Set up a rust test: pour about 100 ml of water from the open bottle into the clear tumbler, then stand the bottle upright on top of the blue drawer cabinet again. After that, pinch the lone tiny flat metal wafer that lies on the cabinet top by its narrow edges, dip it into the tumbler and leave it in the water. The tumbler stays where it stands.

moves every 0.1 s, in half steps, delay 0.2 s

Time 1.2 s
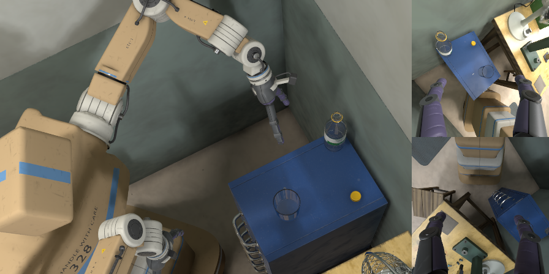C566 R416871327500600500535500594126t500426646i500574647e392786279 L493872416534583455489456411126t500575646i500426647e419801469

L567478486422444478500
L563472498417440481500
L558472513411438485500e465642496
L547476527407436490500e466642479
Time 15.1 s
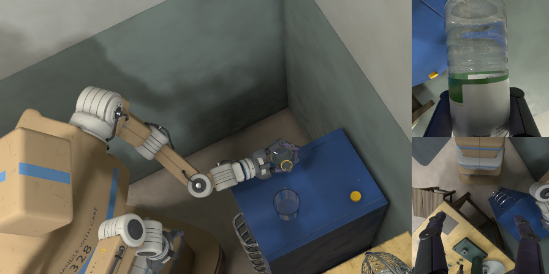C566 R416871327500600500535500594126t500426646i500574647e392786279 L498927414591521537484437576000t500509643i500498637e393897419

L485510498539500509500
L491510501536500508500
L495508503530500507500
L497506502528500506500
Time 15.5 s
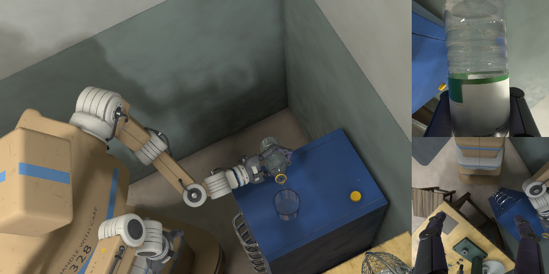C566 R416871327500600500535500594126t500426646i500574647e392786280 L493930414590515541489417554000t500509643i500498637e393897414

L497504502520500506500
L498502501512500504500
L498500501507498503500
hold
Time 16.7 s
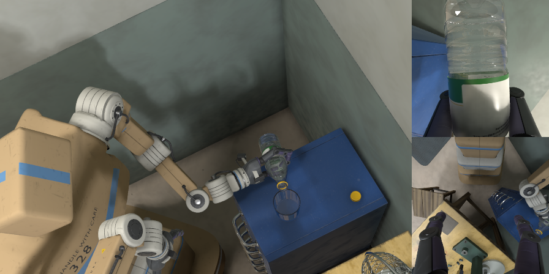C566 R416871327500600500535500594126t500426646i500574647e392786280 L493932414589511544492409540000t500509643i500498637e395897411

L498494501506502501500
L498492501511502503500
L498488504519500504500
L498484504525500506500
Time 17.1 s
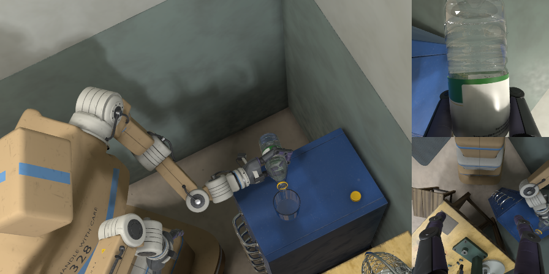C566 R416871327500600500535500594126t500426646i500574647e392786280 L493932415589511544493408537000t500509643i500498637e395897411

L498482504528500506500
L496480505528500506500
L497482502522500505500
L497482499517500504500
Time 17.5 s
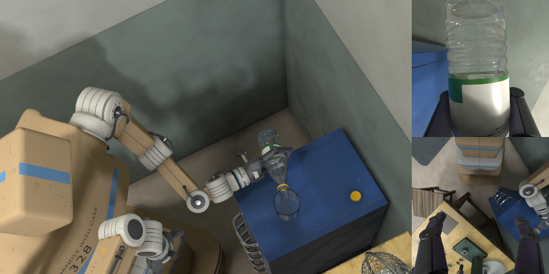C566 R416871327500600500535500594126t500426646i500574647e392786280 L493930415589506545496402520000t500509643i500498637e396897411

L497482499514500503500e499502494
L497480499514500503500e496502493
L497482499514500503500e497500495
L498484501511500503500e502500499
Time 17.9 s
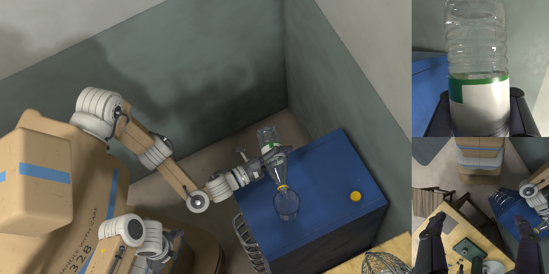C566 R416871327500600500535500594126t500426646i500574647e392786280 L493927416589503546499400508000t500509643i500498637e396897411

Le504500500
L497494499503500501500
hold
hold
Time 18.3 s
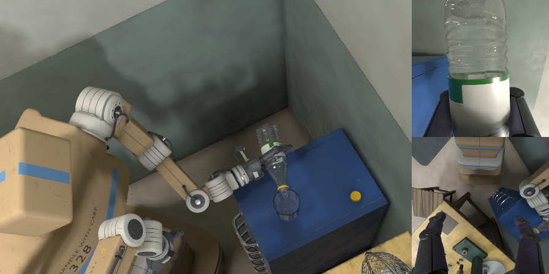C566 R416871327500600500535500594126t500426646i500574647e393786280 L493925416589501546500400502000t500509643i500498637e395897411

hold
hold
hold
hold
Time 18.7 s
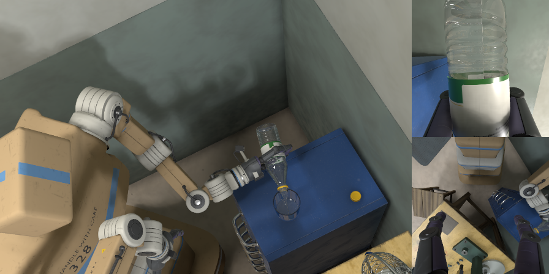C566 R416871327500600500535500594126t500426646i500574647e393786280 L493925416589500546500400501000t500509643i500498637e395897411

hold
hold
hold
hold
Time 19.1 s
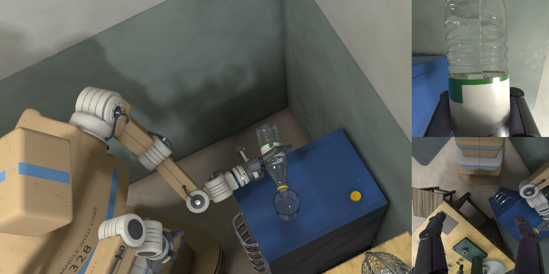C566 R416871327500600500535500594126t500426646i500574647e393786280 L493925416589500546500400501000t500509643i500498637e395897411

hold
hold
hold
hold
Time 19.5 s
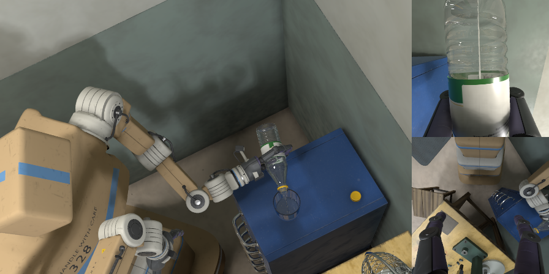C566 R416871327500600500535500594126t500426646i500574647e393786280 L493925416589500546500400501000t500509643i500498637e395897411

hold
hold
hold
hold
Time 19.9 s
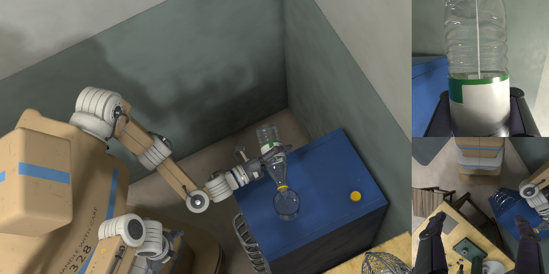C566 R416871327500600500535500594126t500426646i500574647e393786280 L493925416589500546500400501000t500509643i500498637e395897411

hold
hold
hold
hold
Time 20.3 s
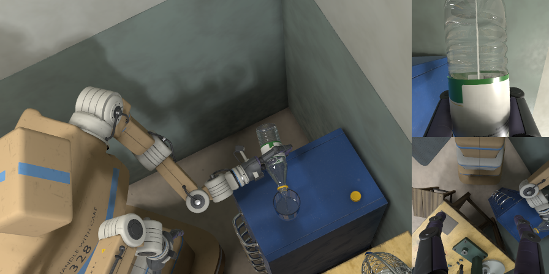C566 R416871327500600500535500594126t500426646i500574647e393786280 L493925416589500546500400501000t500509643i500498637e395897411

hold
hold
hold
hold
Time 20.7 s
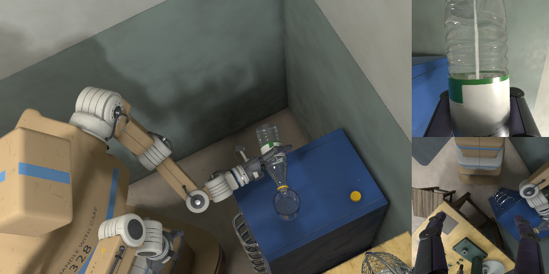C566 R416871327500600500535500594126t500426646i500574647e393786280 L493925416589500546500400501000t500509643i500498637e395897411

hold
hold
hold
hold
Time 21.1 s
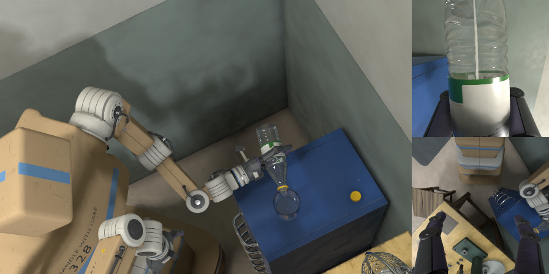C566 R416871327500600500535500594126t500426646i500574647e393786280 L493925416589500546500400501000t500509643i500498637e395897411

hold
hold
hold
hold
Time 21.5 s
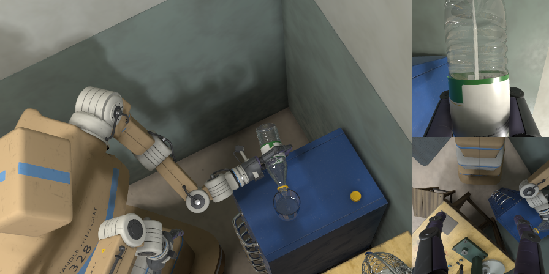C566 R416871327500600500535500594126t500426646i500574647e393786280 L493925416589500546500400501000t500509643i500498637e395897411

hold
hold
hold
hold
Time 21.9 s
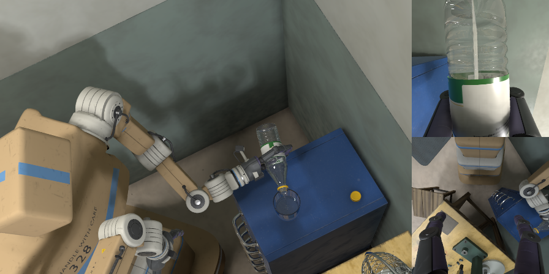C566 R416871327500600500535500594126t500426646i500574647e393786280 L493925416589500546500400501000t500509643i500498637e395897411

L499498498496500500500
L499502498490500499500
L498506497483500496500
L498510497478500495500
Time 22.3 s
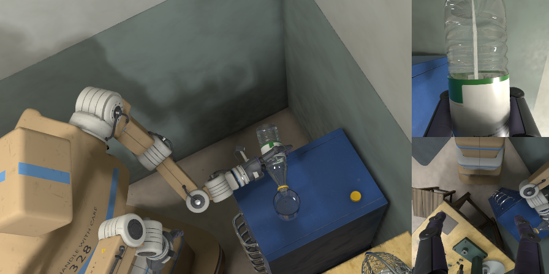C566 R416871327500600500535500594126t500426646i500574647e393786280 L493925416589502546500400505000t500509643i500498637e395897411

L500514496473500495500
L500514496471500495500
L498514497471500495500
L499514494471500495500
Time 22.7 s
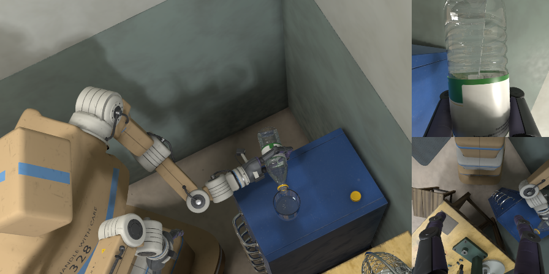C566 R416871327500600500535500594126t500426646i500574647e393786280 L493928415589506545496402520000t500509643i500498637e395897410

L499506494468500494500
L499498494466500495500
L499490494466500495500
L501482494465500493500
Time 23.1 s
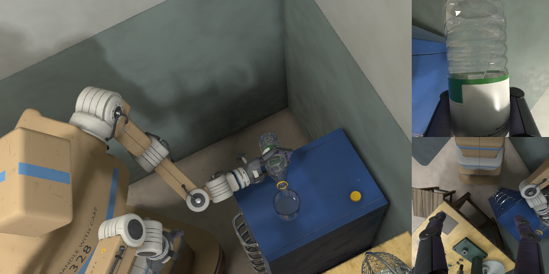C566 R416871327500600500535500594126t500426646i500574647e393786280 L493931414589512543491410542000t500509643i500498637e393897410

L501480494464500492500
L505480497465500493500
L513482501465500493500
L522484505467500492500
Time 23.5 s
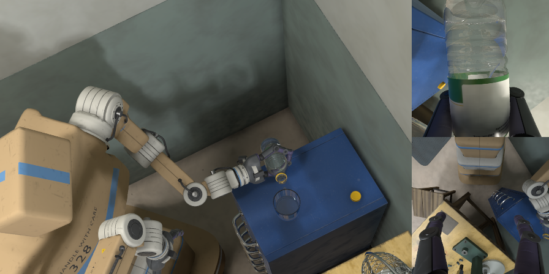C566 R416871327500600500535500594126t500426646i500574647e393786280 L494929413590518539487424564000t500509643i500498637e390897414

L532486510464498492500
L543486516464498492500
L552490519465498493500
L558492525467498492500
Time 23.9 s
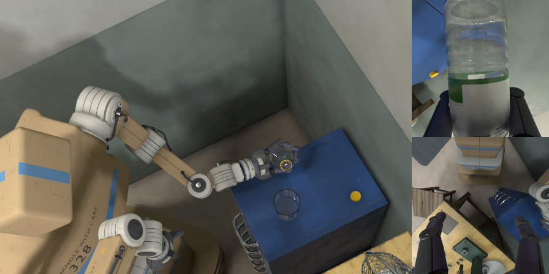C566 R416871327500600500535500594126t500426646i500574647e393786280 L500927415591523535482445582000t500509643i500498637e391897417

L565492528467498492500
L568492530464498492500
L567494529464498492500
L567494529465498493500
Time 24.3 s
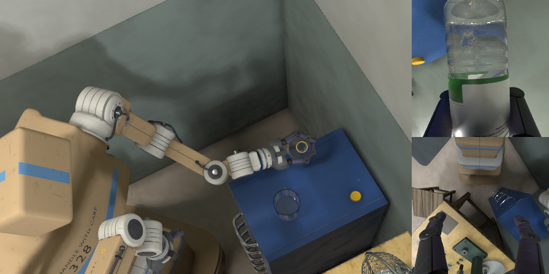C566 R416871327500600500535500594126t500426646i500574647e393786280 L513926420592525531478468592000t500509643i500498637e398896419

L565496528466498495500
L559502527469498496500
L534522517482498497500
L513536506492500498500
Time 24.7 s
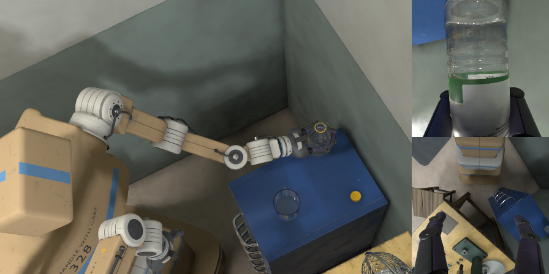C566 R416871327500600500535500594126t500426646i500574647e393786279 L528926426593527526475493596000t500509643i500498637e409892419

L499534498
L496522498
hold
L496498498
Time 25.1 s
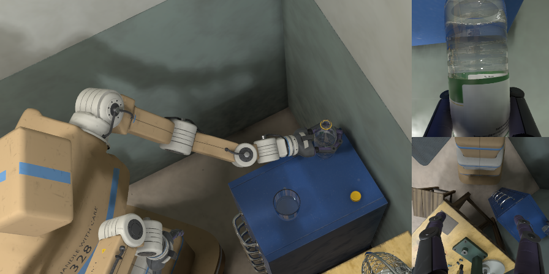C566 R416871327500600500535500594126t500426646i500574647e393786279 L532934428593527525474500597000t500509643i500498637e416888416

hold
L497498499
hold
hold
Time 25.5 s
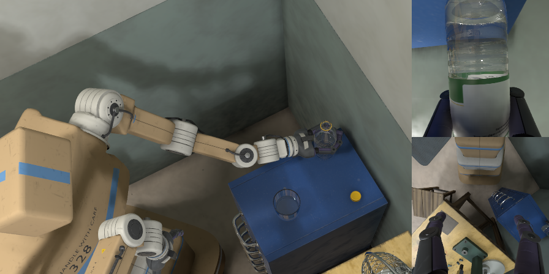C566 R416871327500600500535500594126t500426646i500574647e393786279 L532934427593527525474500597000t500509643i500498637e417888416

hold
hold
hold
Lt500484493i500522484
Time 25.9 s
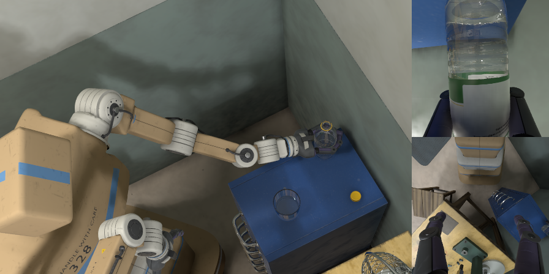C566 R416871327500600500535500594126t500426646i500574647e393786280 L532934427593528525474500597000t500509643i500498637e417888416

Lt500503504i500503501
Lt500534510i500466515
Lt500554506i500441513
Lt500550500i500438505
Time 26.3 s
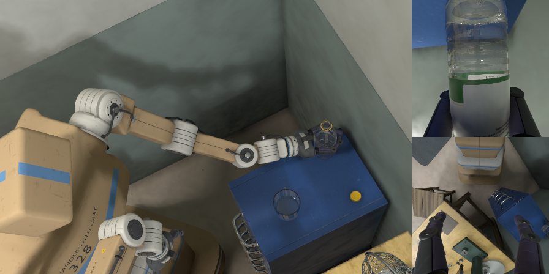C566 R416871327500600500535500594126t500426646i500574647e393786280 L532934427593528525474500597000t500512646i500497639e417888416

Lt500534493i500455495
Lt500517494
Lt500508497i500491497
Li500497499
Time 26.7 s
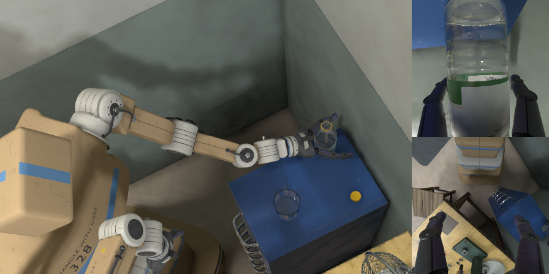C566 R416871327500600500535500594126t500426646i500574647e393786279 L532935428593528525474500597122t500570648i500431648e417888416

L492494498t500490501i500509500
L478490495t500487500i500512500
L460486489t500489499i500511499
L437478483t500493499i500510499
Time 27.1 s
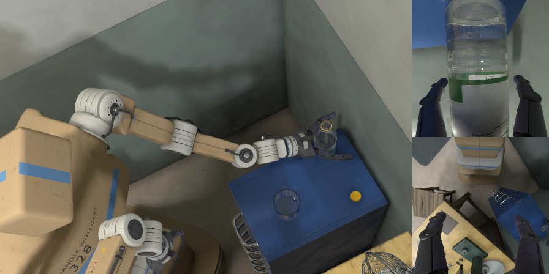C566 R416871327500600500535500594126t500426646i500574647e393786279 L531934427593528525474500597120t500569647i500432647e417888416

L417472476t500494500i500511500
L402468472t500495500i500512500
L405466469503504501500t500494500i500512500
L426464464510514505500t500493500i500512500
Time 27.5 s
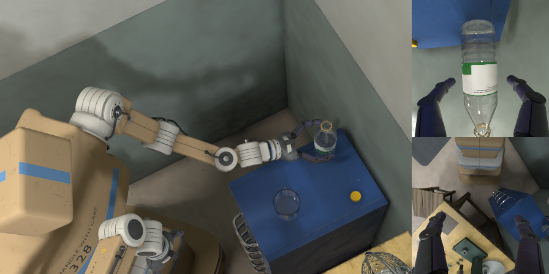C566 R416871327500600500535500594126t500426646i500574647e393786279 L514930423593529524475500597093t500557647i500448647e397896421

L448462462517524508500t500492500i500512500
L467464462518530510500t500492500i500512500
L479466463519532512500t500492500i500512500
L484466463519532512500t500492500i500512500
